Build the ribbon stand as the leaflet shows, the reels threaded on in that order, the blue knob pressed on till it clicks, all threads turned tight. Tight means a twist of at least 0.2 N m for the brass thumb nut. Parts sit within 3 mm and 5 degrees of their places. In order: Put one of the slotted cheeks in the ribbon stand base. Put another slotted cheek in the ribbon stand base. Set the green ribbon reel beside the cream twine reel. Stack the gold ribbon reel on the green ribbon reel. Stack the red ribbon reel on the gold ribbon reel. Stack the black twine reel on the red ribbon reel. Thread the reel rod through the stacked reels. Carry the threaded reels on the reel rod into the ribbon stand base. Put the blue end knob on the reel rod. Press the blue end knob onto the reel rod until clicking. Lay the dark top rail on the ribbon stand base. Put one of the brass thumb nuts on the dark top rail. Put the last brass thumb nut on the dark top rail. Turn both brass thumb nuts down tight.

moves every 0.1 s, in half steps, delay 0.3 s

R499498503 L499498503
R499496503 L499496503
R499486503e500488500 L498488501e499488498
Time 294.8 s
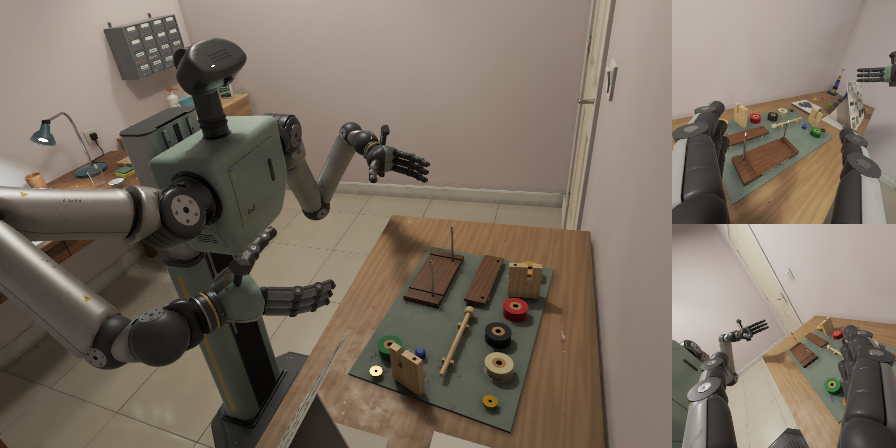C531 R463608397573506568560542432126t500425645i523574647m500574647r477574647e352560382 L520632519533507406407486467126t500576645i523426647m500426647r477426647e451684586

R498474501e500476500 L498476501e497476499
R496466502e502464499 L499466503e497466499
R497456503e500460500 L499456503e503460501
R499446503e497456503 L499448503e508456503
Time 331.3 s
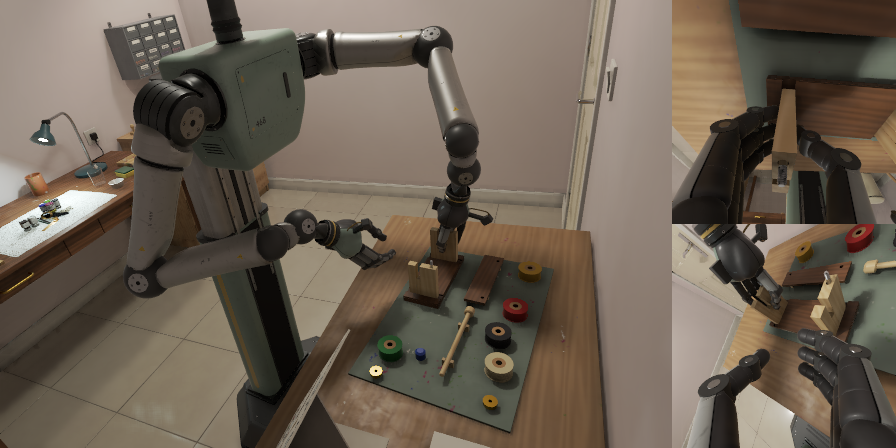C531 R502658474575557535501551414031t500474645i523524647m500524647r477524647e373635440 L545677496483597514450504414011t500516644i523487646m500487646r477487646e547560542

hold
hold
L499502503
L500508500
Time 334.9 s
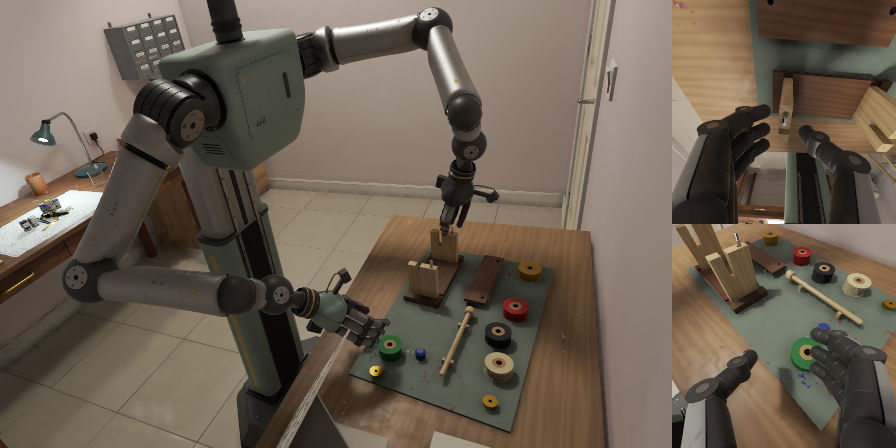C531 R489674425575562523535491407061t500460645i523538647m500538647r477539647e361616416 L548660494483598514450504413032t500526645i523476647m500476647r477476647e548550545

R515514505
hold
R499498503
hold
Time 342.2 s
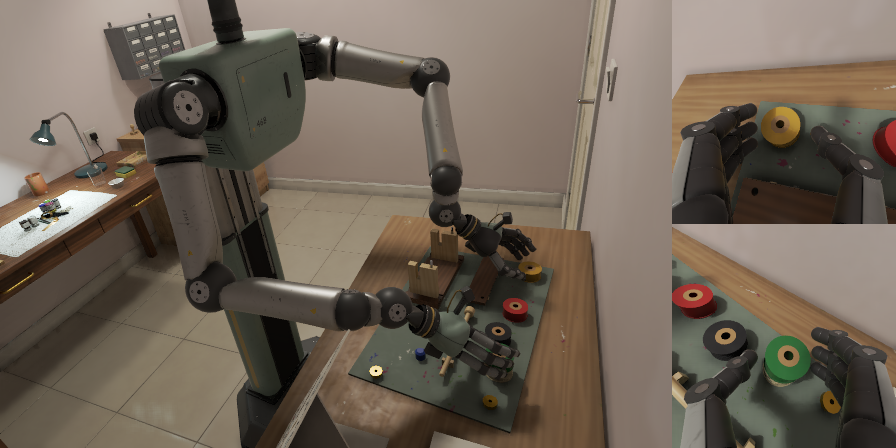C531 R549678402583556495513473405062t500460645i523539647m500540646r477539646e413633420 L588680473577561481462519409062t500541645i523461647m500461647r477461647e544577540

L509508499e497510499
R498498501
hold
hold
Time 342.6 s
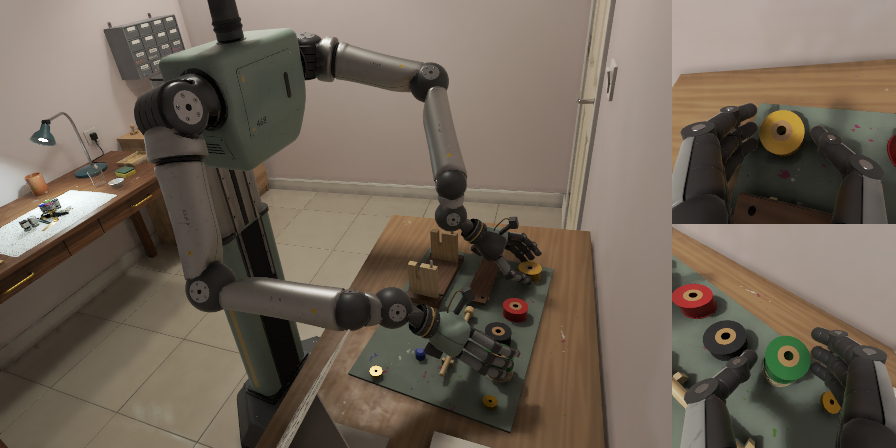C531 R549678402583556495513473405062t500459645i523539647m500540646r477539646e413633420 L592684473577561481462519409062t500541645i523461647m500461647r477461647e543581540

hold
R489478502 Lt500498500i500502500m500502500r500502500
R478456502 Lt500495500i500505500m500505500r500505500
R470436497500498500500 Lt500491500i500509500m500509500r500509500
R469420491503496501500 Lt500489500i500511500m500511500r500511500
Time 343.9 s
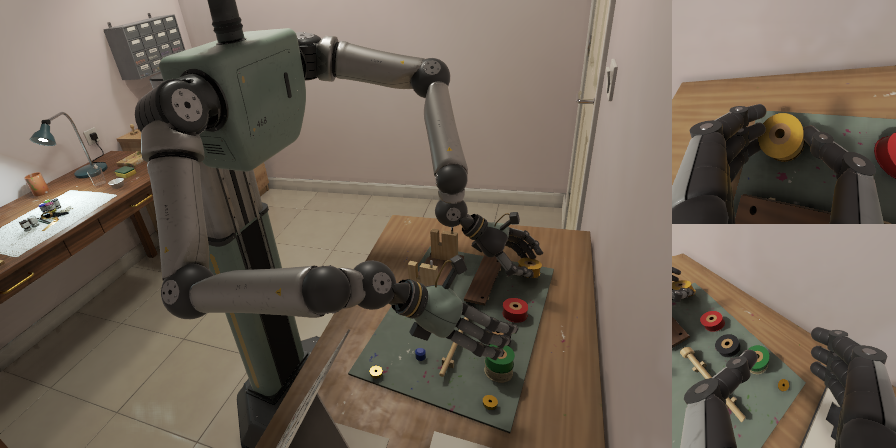C531 R541647386582557508523479405062t500459645i523539647m500539646r477539646e410622404 L591679471576561478459519411041t500530644i523472646m500471646r477468647e544578541

R485496425511484503500e555414451 L449478435500528496500
R486496438508488502500e553414461 L457480444498524497500
R488498449507490503500e568410473 L462482453499522498500
R491498461505494501500e571420486 L465482458499520498500
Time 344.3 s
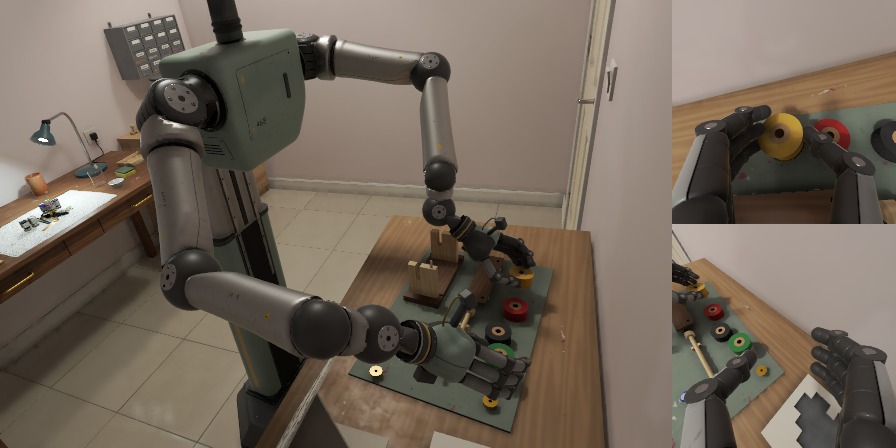C531 R538644364578557527539490408062t500459645i523539647m500539646r477539646e422602390 L578672451570559460439521424040t500529644i523478645m500471646r477469647e543572535

R493496476503496501500e563438497 L467484461499518498500
R496502489501496502500e562446502 L468486463499518498500
R496498489501498502500e563446509 L470486462501516497500
R493492488 L463486450501522497500
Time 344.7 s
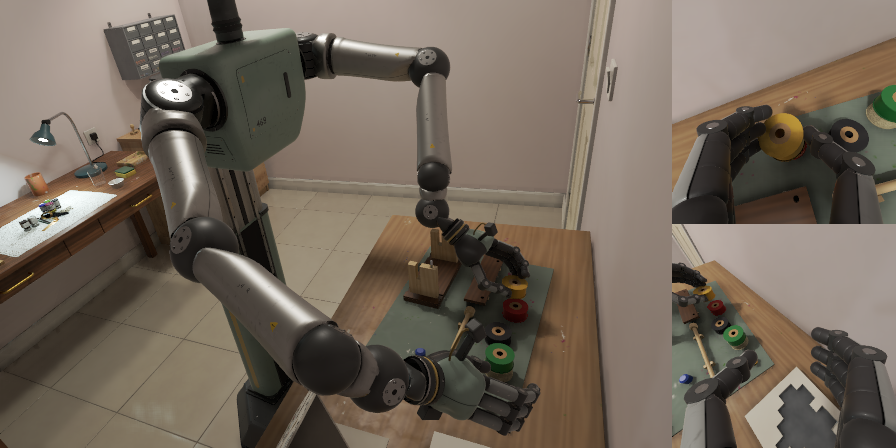C531 R536644355576556534544494410062t500459645i523539647m500539646r477539646e432589386 L571669442565557451430522433040t500530644i523478645m500471647r477469647e542569530

R492492495 L447486431499530498500
L441488421498532497500
L443494420500530496500
R498496508 L457506437501524497500
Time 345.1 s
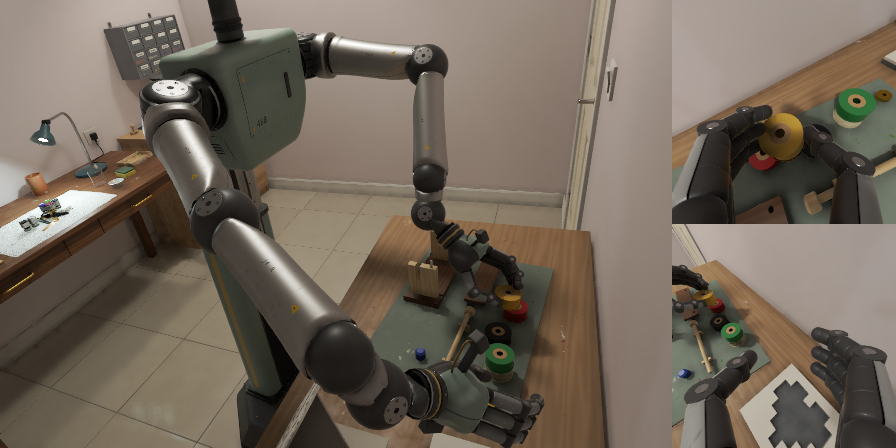C531 R536644352575556535546495411062t500459645i523539647m500539646r477539646e442579387 L564666430558557441420524445040t500530644i523478645m500472647r477469647e540566524

L477512458499512498500
L492510479498504501500
L497504495498502501500
hold
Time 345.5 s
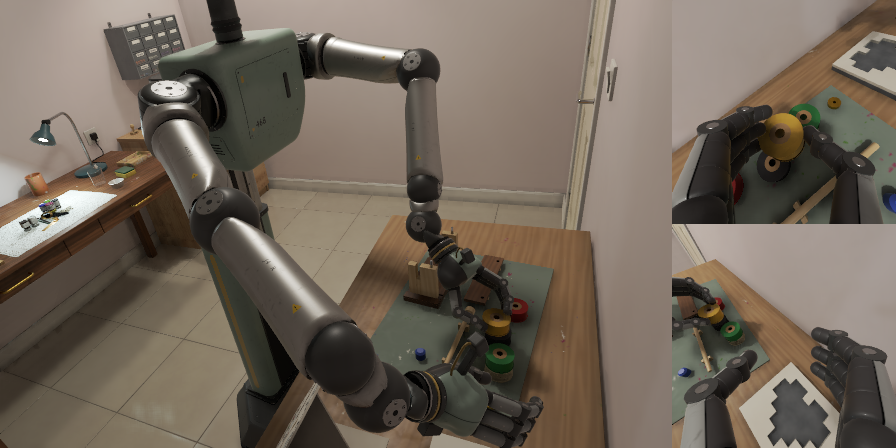C531 R535644351575557535545495411062t500459645i523539647m500539646r477539646e443579387 L553666413547555431412526461040t500530644i523478645m500472647r477469647e533566514

hold
hold
hold
L499498487501500497500
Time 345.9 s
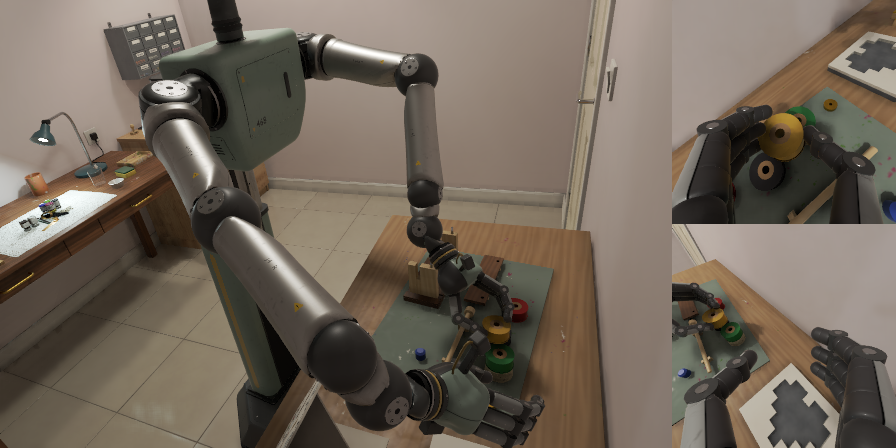C531 R536644351575557535546495411062t500459645i523539647m500539646r477539646e443578387 L553668411546555430411525462040t500530644i523478645m500472647r477469647e531568512

R496496509 L496498470501500495500
L491500461500500493500
L492500463500500493500
L493506476500500496500e479532485
L497510488e488534496
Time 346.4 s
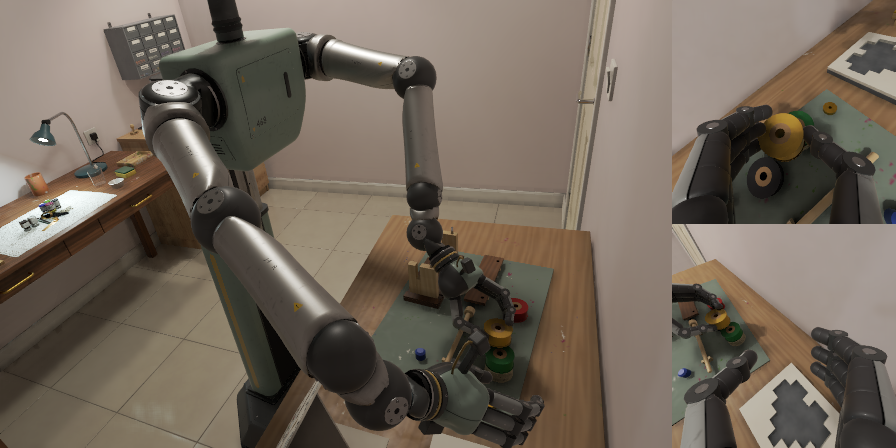C531 R536644351575557535545495411062t500459645i523539647m500539646r477539646e443579387 L553668408547555430411527462040t500530644i523478645m500472647r477469647e529569510

L499512498e493532500
L499508503499500498500e494524501
Le496516500
hold
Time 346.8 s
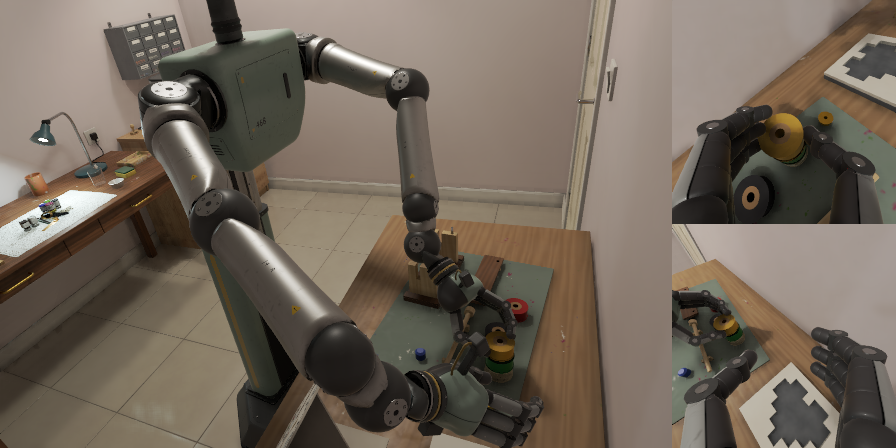C531 R535644351575557535545495411062t500459645i523539647m500539646r477539646e443579387 L552670402548553431413530462040t500530644i523478645m500472647r477469647e525575506

hold
hold
L499498503
hold
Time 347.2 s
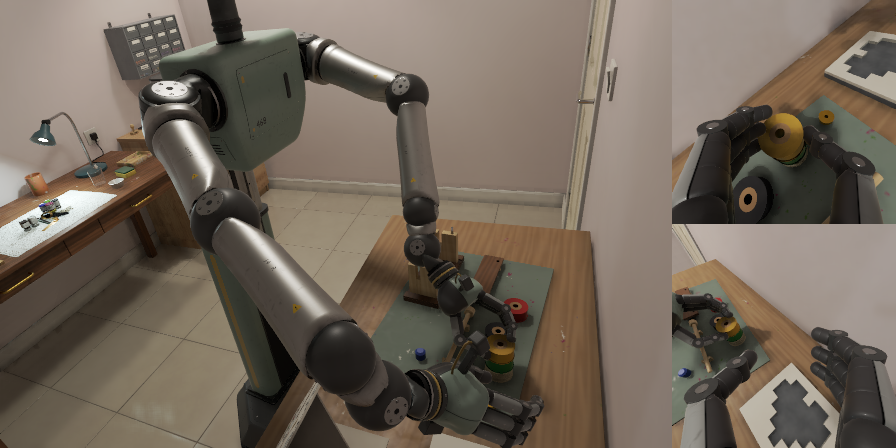C531 R536644351575557535545495411062t500459645i523539647m500539646r477539646e443579387 L552671402549553430413531462040t500530644i523478645m500472647r477469647e525577507

Lt500495499m500504499r500506499
Lt500499500m500500499r500501500
Lt500501500i500499500m500499500r500499500
Lm500499500
Lt500501500i500498500m500499500r500499500
Lt500502500i500498500m500498500r500499500
Lt500506500i500494500m500495500r500495500
Lt500510500i500487501m500492500r500491500
Li500486501m500492500r500493500
Lt500505501r500497500
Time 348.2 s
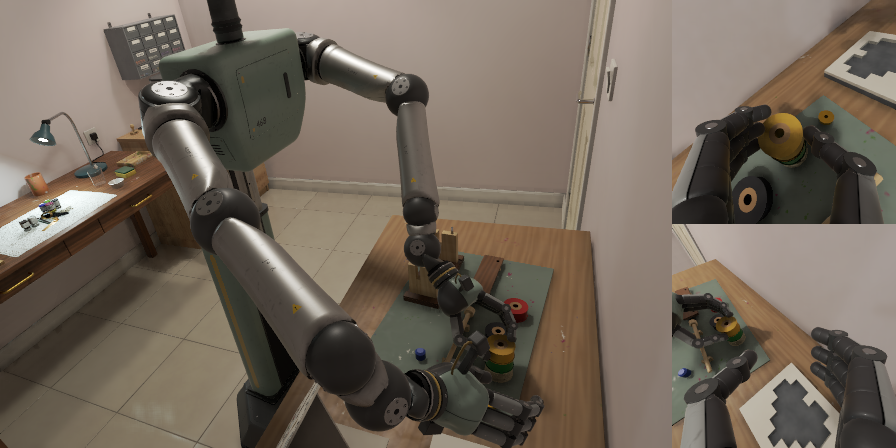C531 R536644351575557535545495411062t500459645i523539647m500539646r477539646e443579387 L552671402549553430413531462043t500531644i523477645m500470646r477467647e525577507

Lr500501499
hold
Lr500501500
Li500499500
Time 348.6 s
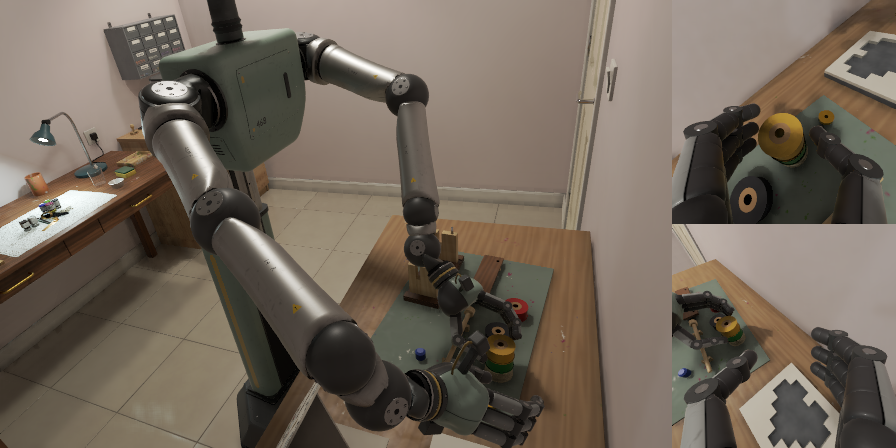C531 R536644351575557535545495411062t500459645i523539647m500539646r477539646e443579387 L552671402549553430413531462060t500540645i523463646m500462646r477460647e525577507

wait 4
L499496503
hold
hold
hold
L494478513
L489460525
L495452545501496502500
L501460564502492503500
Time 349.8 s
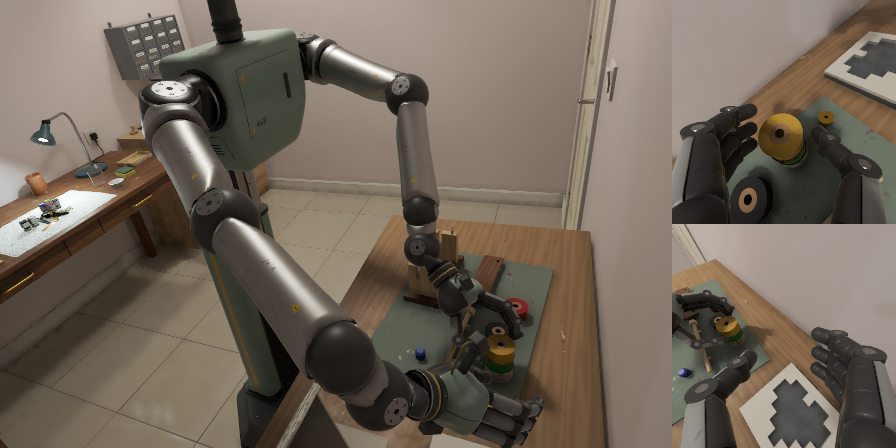C531 R536644351575557535545495411062t500459645i523539647m500539646r477539646e443579387 L552671402549553430413531462061t500540645i523461646m500461646r477461647e525577507

L516486577501490506500
L532518584500486507500
L537534585501484509500
L538534587501484509500
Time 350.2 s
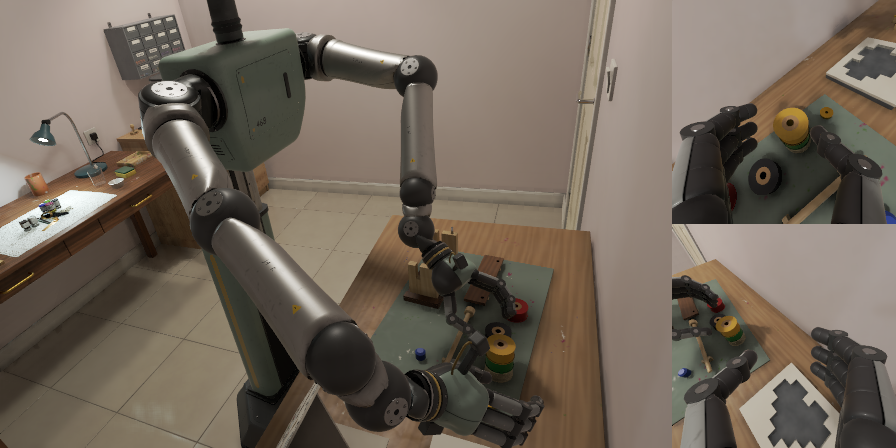C531 R536644351575557535546495411062t500459645i523539647m500539646r477539646e443579387 L551663410550554432413530460061t500540645i523461646m500461646r477461647e532568513

L538534587501484509500e526516552
L539534584501484509500
L540534574501484509500
L539536558500486507500
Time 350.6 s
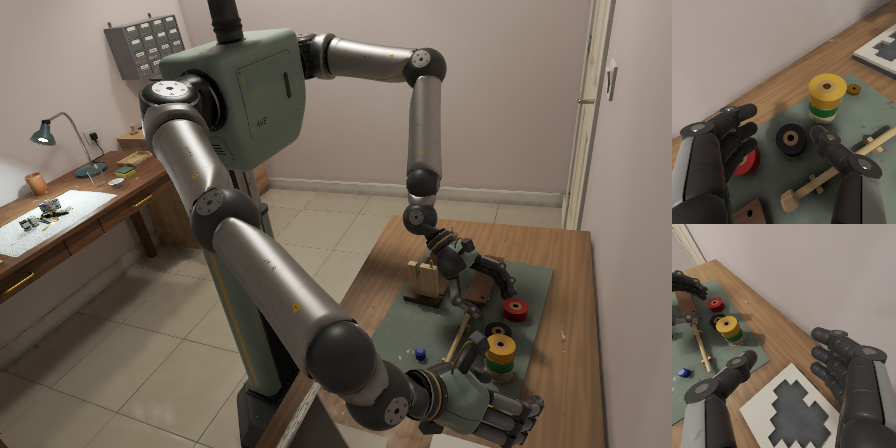C531 R536644351575557535546495411062t500459645i523539647m500539646r477539646e443579387 L559669431554558439417524449061t500540645i523461646m500461646r477461647e540569526

L533534527500492504500
L523526500
L511512491
hold
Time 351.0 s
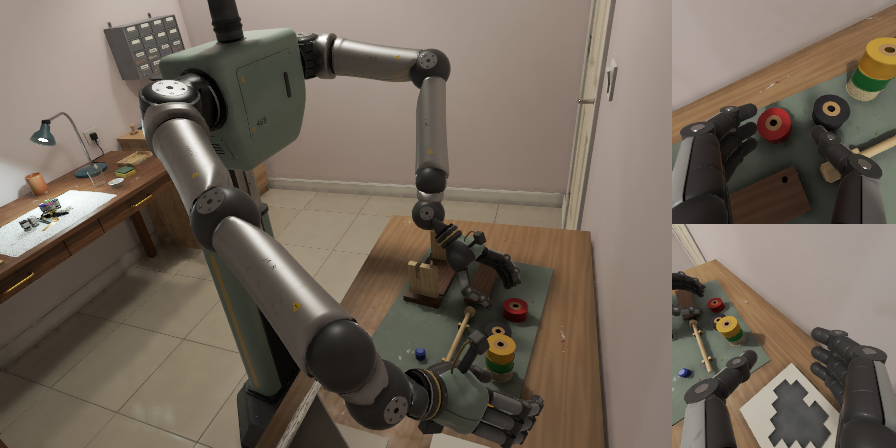C531 R536644352575557535545495411062t500459645i523539647m500539646r477539646e443579387 L566677445557561445422519441061t500540645i523461646m500461646r477461647e543571533

hold
hold
L508506498
L514514489
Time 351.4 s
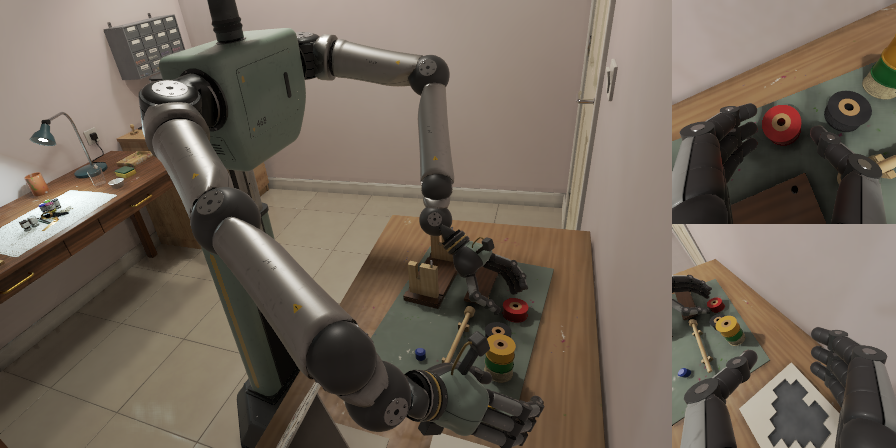C531 R536644351575557535545495411062t500459645i523539647m500539646r477539646e443579387 L569681444557561445422519440061t500540645i523461646m500461646r477461647e542574532

L515516486
L512514488
L506508494
hold
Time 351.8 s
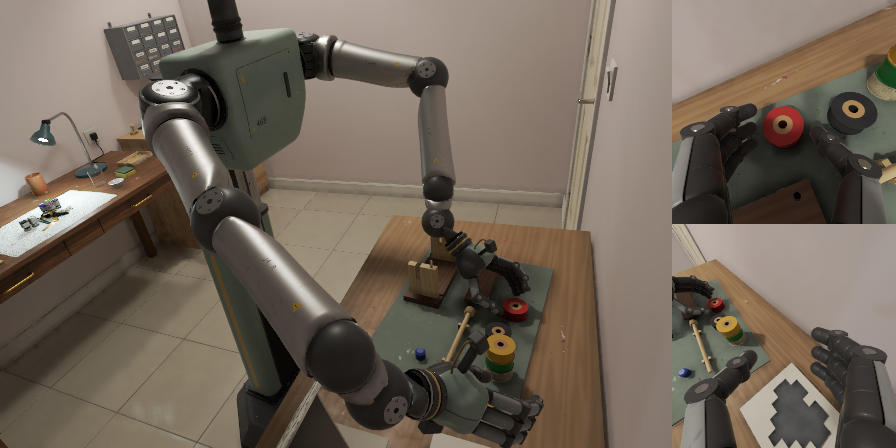C531 R536644351575557535545495411062t500459645i523539647m500539646r477539646e443579387 L571682443557561445422519440061t500540645i523461646m500461646r477461647e541575531

hold
Lt500498500i500502500m500502500r500502500
Lt500495500i500505500m500505500r500505500
Lt500491500i500509500m500509500r500509500
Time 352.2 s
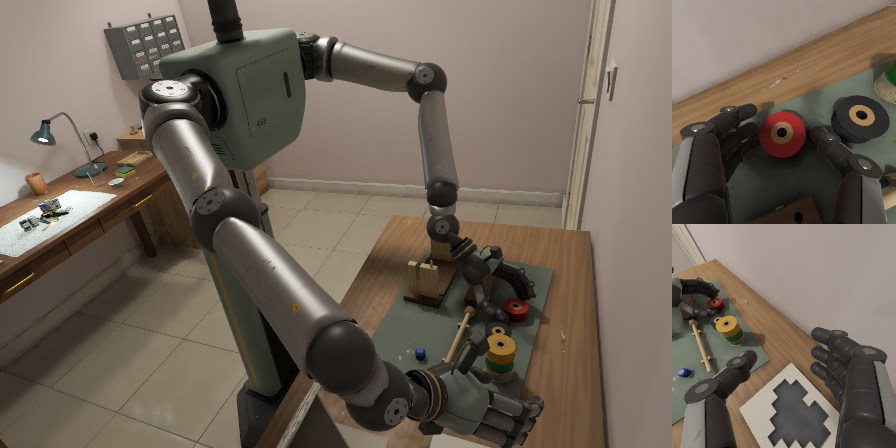C531 R536644351575557535545495411062t500459645i523539647m500539646r477539646e443579387 L573684441557561445422519440061t500540645i523461646m500461646r477461647e540578529

Lt500489500i500511500m500511500r500511500
Lt500497499i500501500m500501500r500501500
Lt500495499i500500499m500501500r500500499
Lt500491497i500501499m500505499r500501499
Lt500489497i500504499m500507499r500504499
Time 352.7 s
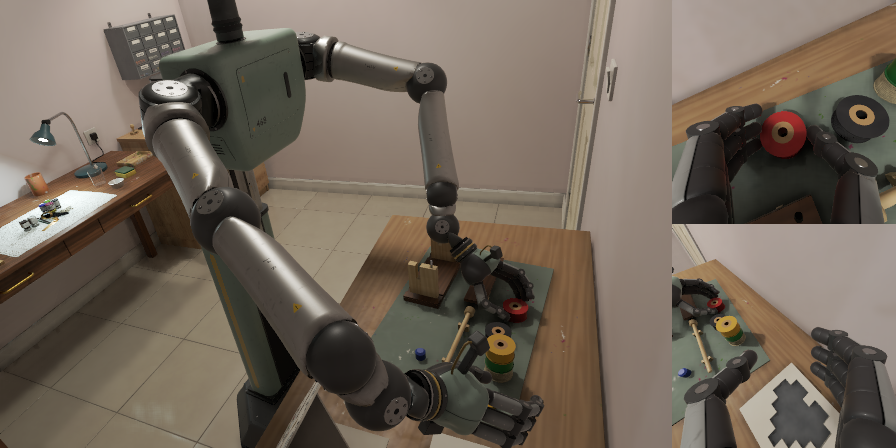C531 R536644351575557535545495411062t500459645i523539647m500539646r477539646e443579387 L573684441557561445422519440049t500534645i523469647m500467647r477468647e540578529

L499494503t500487497i500506499m500511498r500507499
L498480501i500505500m500512498r500507499
L493462497i500504500r500508499
L480450479499500498500t500489498i500503500r500511498
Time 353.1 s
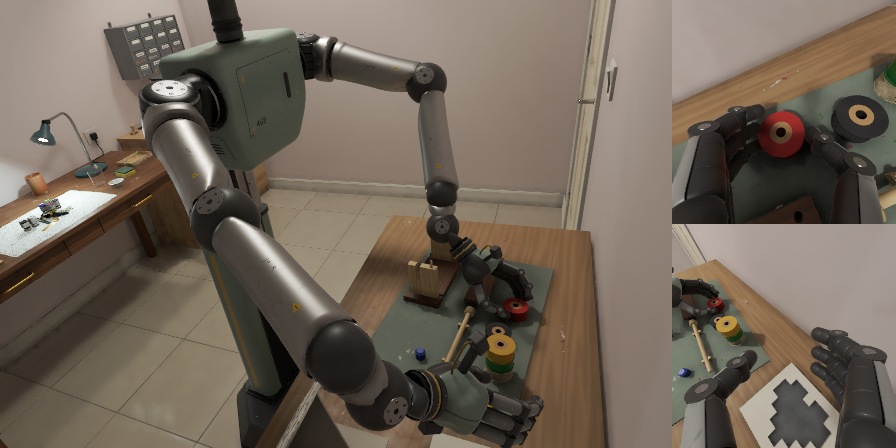C531 R536644351575557535545495411062t500459645i523539647m500539646r477539646e443579387 L573684441557561445422519440047t500531644i523470646m500466647r477469646e540578529

L464446459500500496500i500503500
L451446445499500494500
L446450441499500494500
L445452440499500494500
